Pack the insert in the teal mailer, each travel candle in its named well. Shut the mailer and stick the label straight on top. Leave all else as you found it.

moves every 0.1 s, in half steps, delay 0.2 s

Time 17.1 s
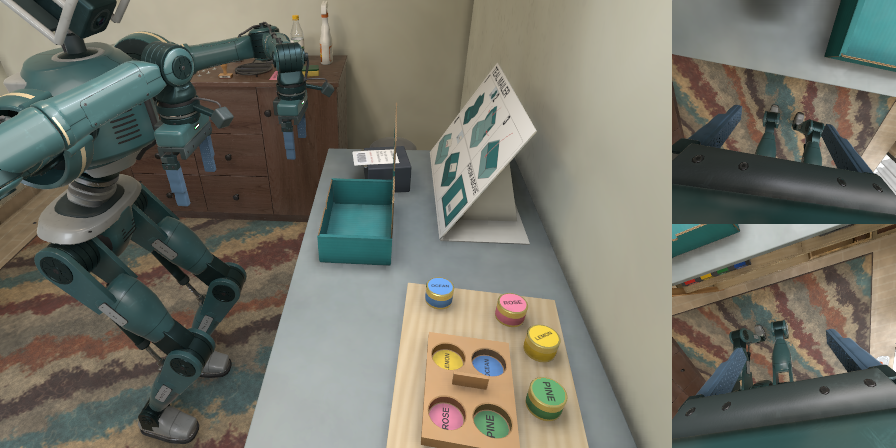C536 R433607430500600500484500401110e387564372 L471629513500600500484500401110e448582583

hold
B501499501
B502496503
B504491507
B506486510
B509482514
B511479517
B513475520
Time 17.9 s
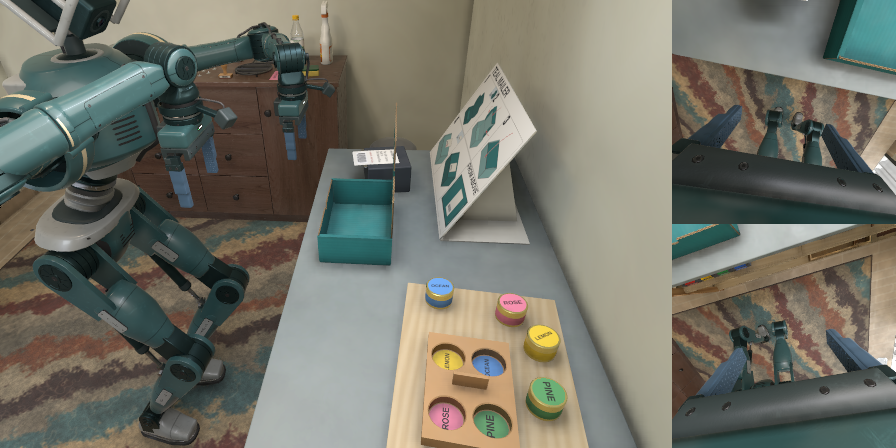C536 R435607428500600500486500401110e390564369 L471629512500600500486500401110e447582581

B514472522
B516469524
B517466526
B518464528
B519463529
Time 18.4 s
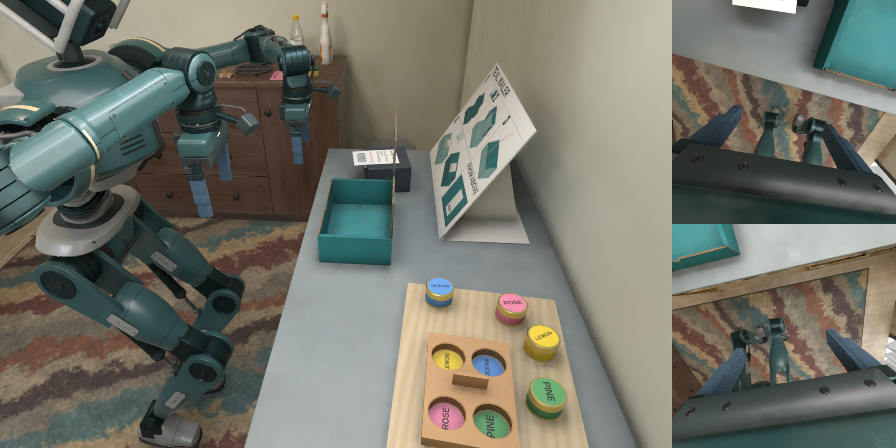C536 R444607421500600500493500400110e404564358 L474629506500600500492500400110e446582574

B520462530
B520462530
B520462530
B519462530
B519463529
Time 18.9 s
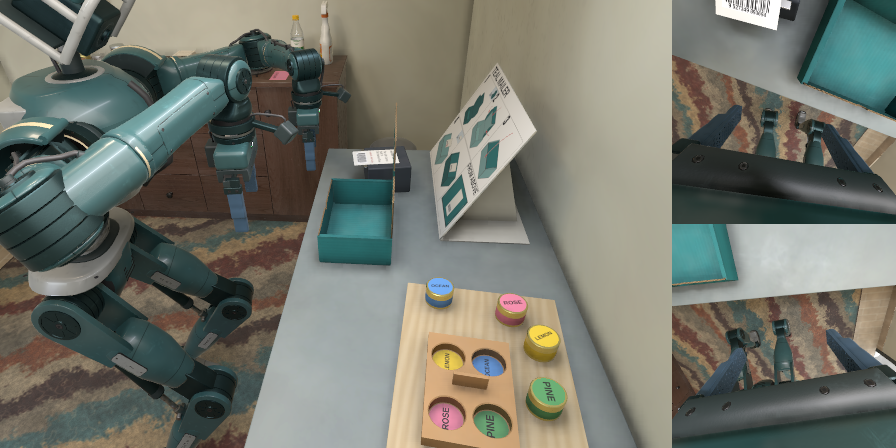C536 R460607409500600500504500400110e426564343 L481629498499600500504500400110e445582562

B518464528
B517466526
B516469524
B514472522
B513475520
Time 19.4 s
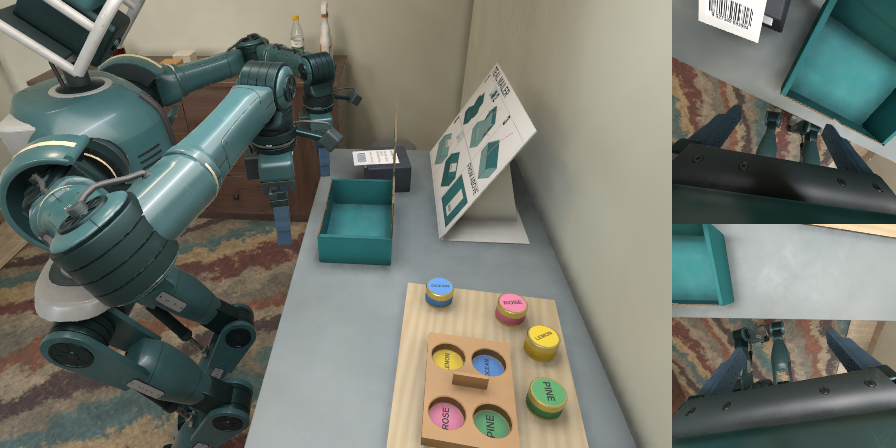C536 R476607400500600500515500401110e449564331 L487629490499600500514500401110e445582551

B511479517
B509483513
B506487510
B504491507
hold
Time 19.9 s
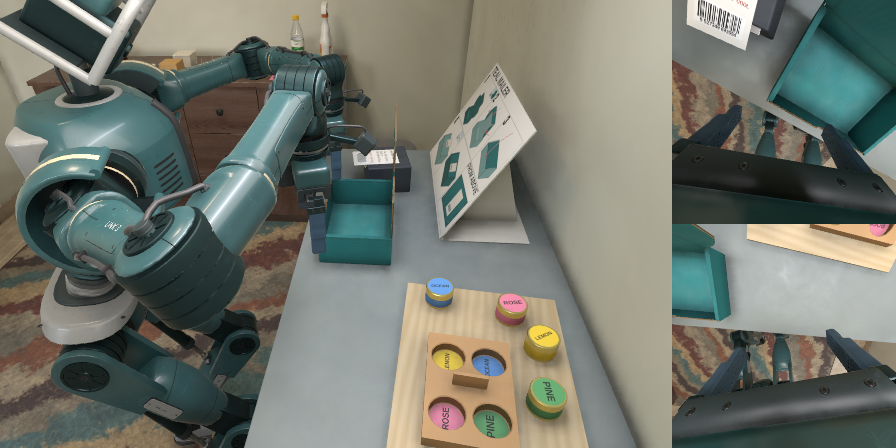C536 R487607396500600500521500402110e465564325 L492629486499600500521500402110e446582544

hold
hold
R523506483501506494493 L503492510497514495494
R552512463500512488480 L507482523495530491483
R577520446500518484500 L509472536494546487500
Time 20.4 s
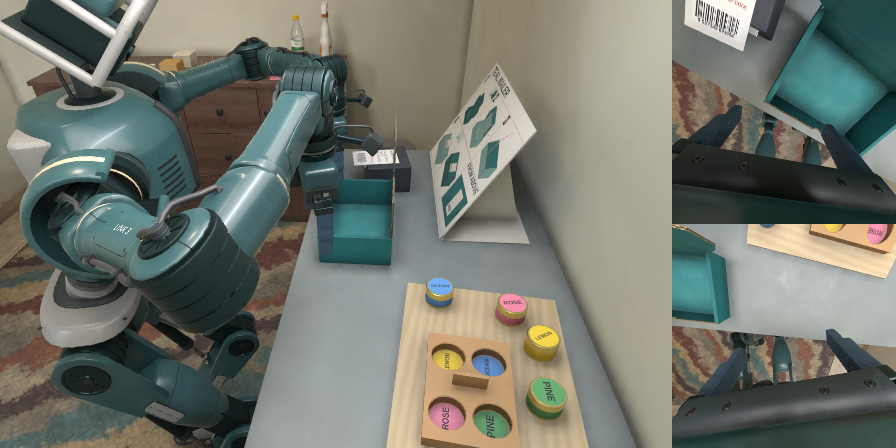C536 R489607395500600500522500403110e468564324 L493629486499600500522500402110e446582543

R592522437501520480481 L512466542490556484485
R601526428500524476500 L514466544488560484500
R606524425500524474483 L511464546490560484486
R606524425500524474500e483518481 L509464546490562482500
R606524425500524474484e490516488 L512464544490562482487
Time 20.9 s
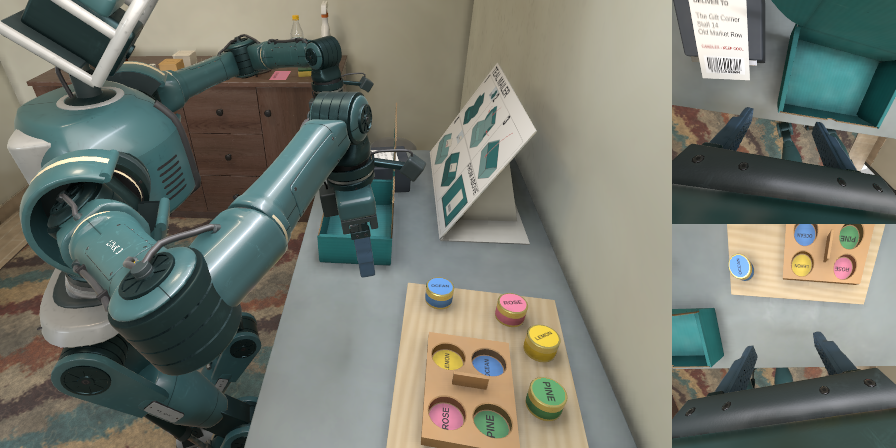C536 R509611381515599499507498400078e463570318 L496622495509599491481493402082e437583550

R604522426500524474500e495514493 L512464544490562482500
R597522429500522476491e500512498 L510464544490562484487
R579518441501518480500 L507462546490562484500
R559512458500514486500 L507464546490562482487
R534506477499508492500 L507464546488560482500
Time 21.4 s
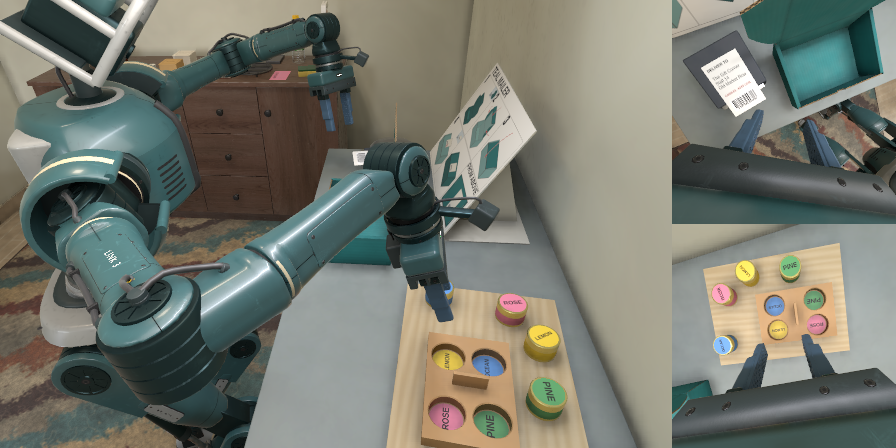C536 R536618362535593494485499401046e461575315 L498612506514596474431491428051e429584556

L506466541490558484493e502494498
R502500500 L505472535492548487500e505492497
L504478525496536489500e505490497
L502488512497520493500e502496498
hold
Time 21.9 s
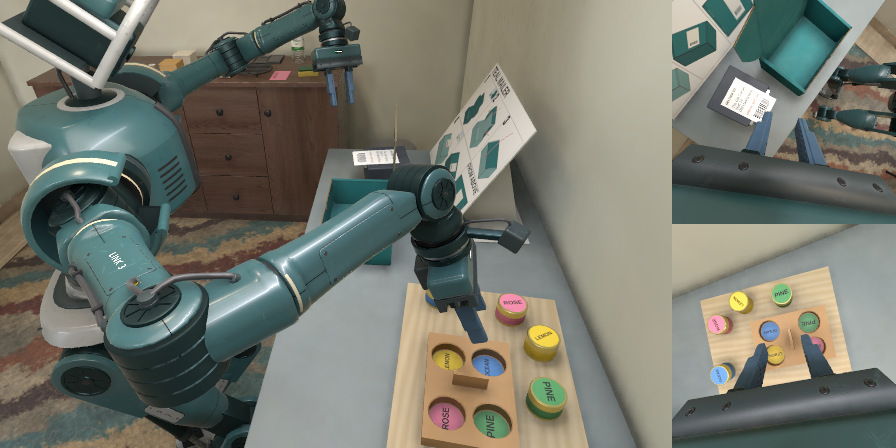C536 R544620356541591491479500402046e462576315 L500604517510591460405497469032e428583556

L500502500
hold
R500504498500500500495
R503528496
R507556491500500500494
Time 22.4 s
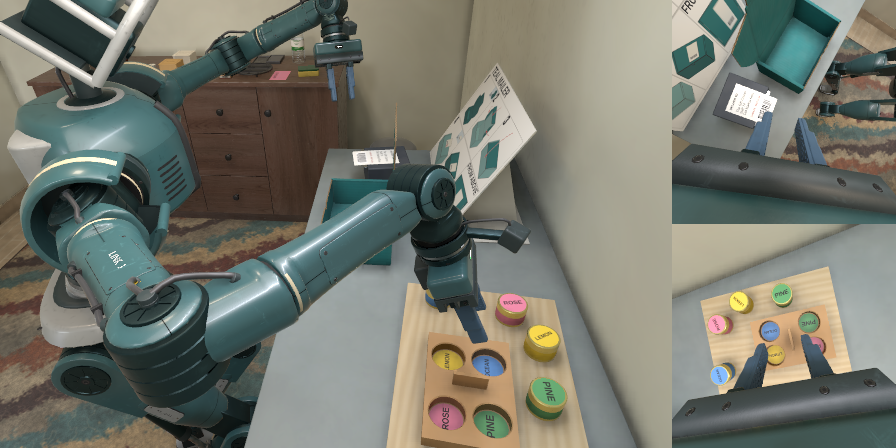C536 R544620356541591491479500402046e462576315 L500602519509590457402501481032e428583556

R510580487
R512588488500498498495
R507580491
R505566495500500500496
R502556498500500500500
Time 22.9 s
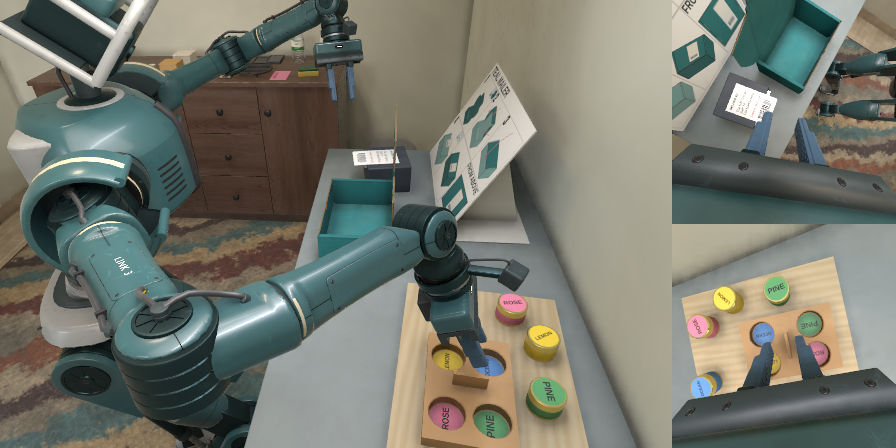C536 R545635354541591491480500402030e462580315 L500602519509590457402501481032e428583556

R500548500e504504503
R500528500
R500508500
hold
R498500500500500500474
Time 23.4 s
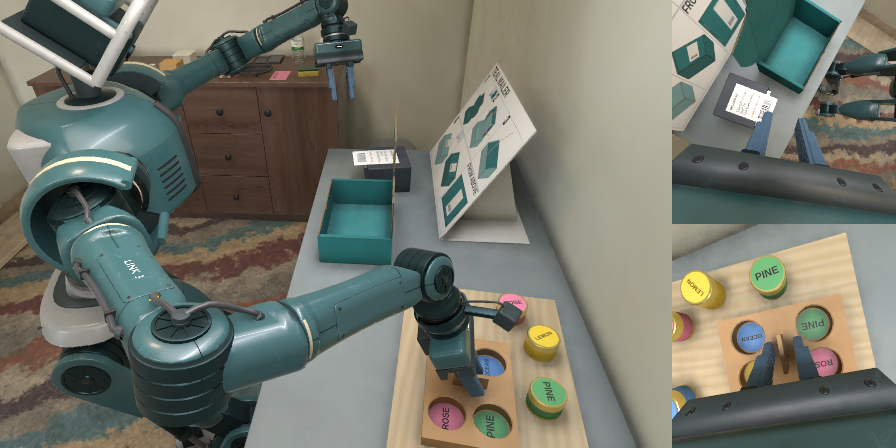C536 R546648353541591492480500402026e463583315 L500602519509590457402501481032e428583556

R500500500
hold
hold
hold
hold
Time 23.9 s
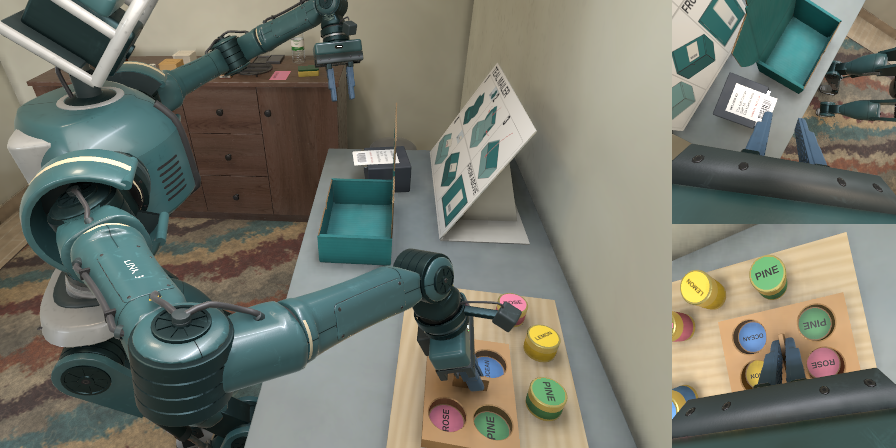C536 R546648354542591492480500402006e463583315 L500602519509590457402501481032e428583556

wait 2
R500470500
R495436503
R482406514
R462400525500498500500
R431428544500496502500
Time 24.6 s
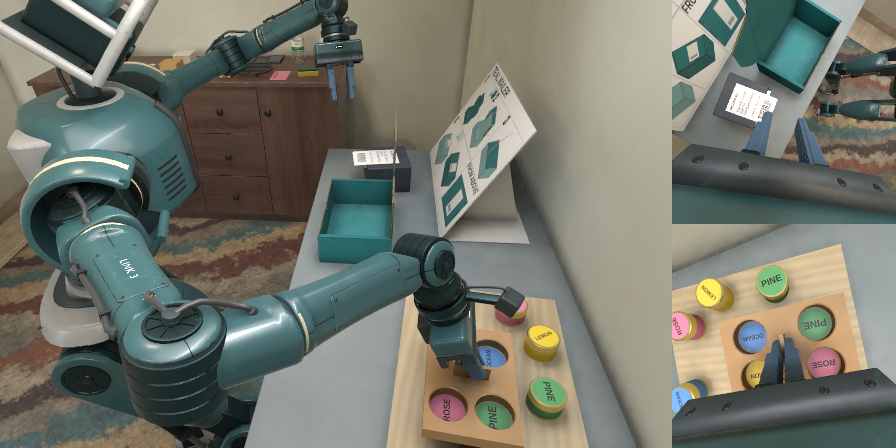C536 R545640354542590492480500402005e462582315 L500602519509590457402501481032e428583556

R406464561500496502500
R393488571500496500500
R388494575500496500500
R386498572500496502500e498486502
R388500575500496502500e511482510
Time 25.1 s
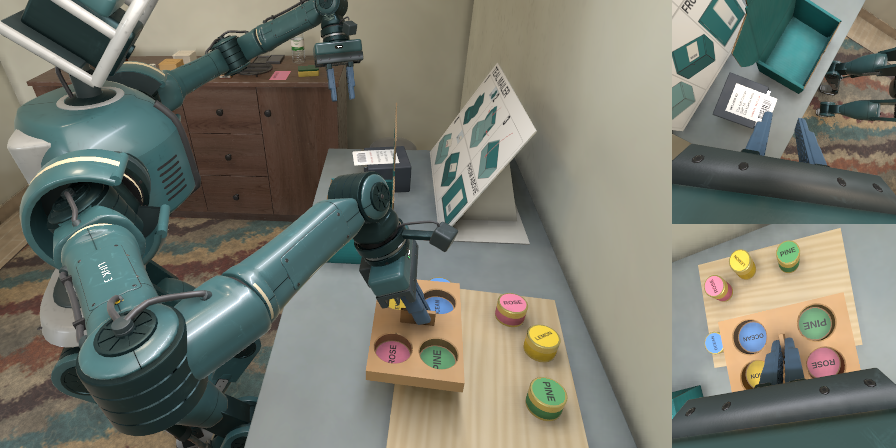C536 R524626368543590493483500401005e457579311 L500602519509590457402500481032e428583556

R397500584500496502500e534476527
R407500596500496502500e560468547
R430502609500496502500e583456579
R454504623e599454613
R481506631e596460633
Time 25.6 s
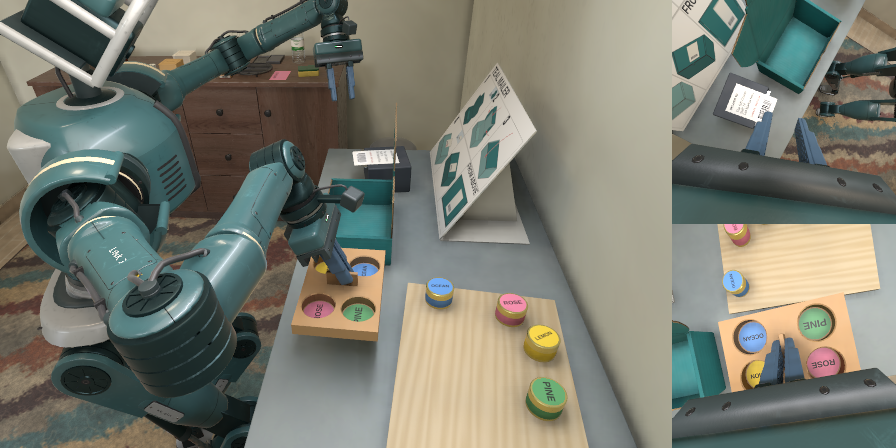C536 R498626390542590494487500401005e463574316 L500602519509590457402501481032e428583556

R501506634e580470641
R513506635
R519506636
R521506634
R525506633
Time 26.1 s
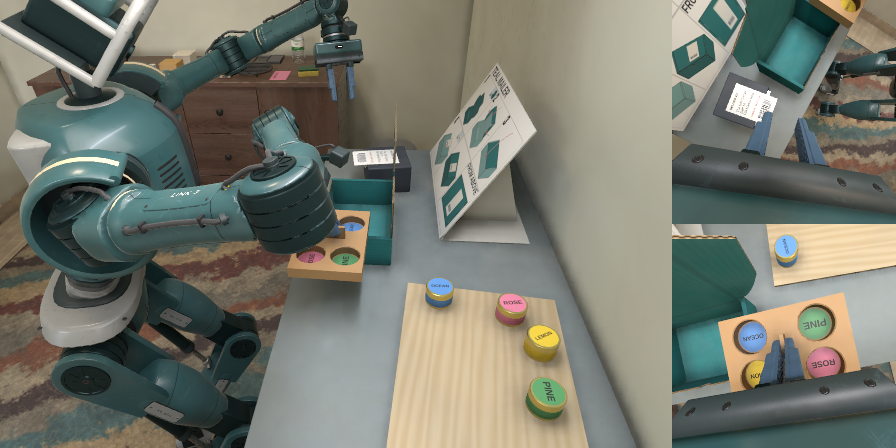C536 R495627423541591494487499401005e485565350 L500602519509590457402501481032e428583556

R530508630502498498500
R531508622
R530506601
R524506574
R514504540
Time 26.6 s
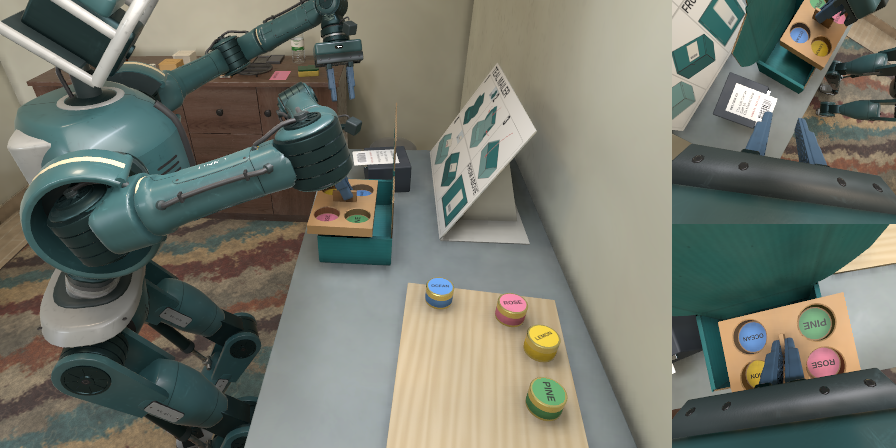C536 R502629456542591494488499401005e490567383 L500602519509590457402501481032e428583556

hold
hold
R502500500
hold
R504502501
